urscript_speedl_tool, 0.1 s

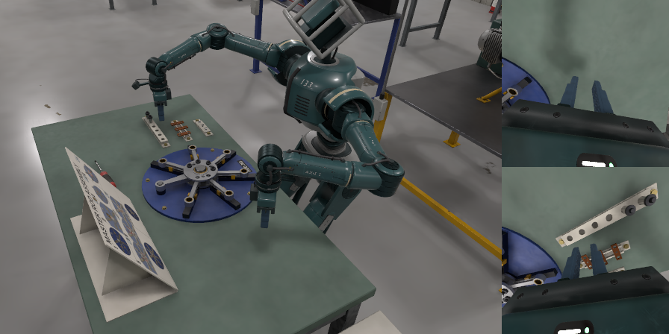R -321 853 1448, 0 100 0, -26 0 97, 20. L 75 815 839, 0 100 0, -8 0 -100, 28. Base. Camera 955, 3 60 80, 100 -4 0

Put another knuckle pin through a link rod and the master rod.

speedl(in_tool([0.096, 0.222, 0.007, 0.00, 0.00, 0.00]), a=5) # right
rq_move(209) # right
speedl(in_tool([0.000, 0.000, 0.000, 0.00, 0.00, 0.00]), a=5) # left
rq_move(191) # left
set_base([0.000, 0.000, 0.00])
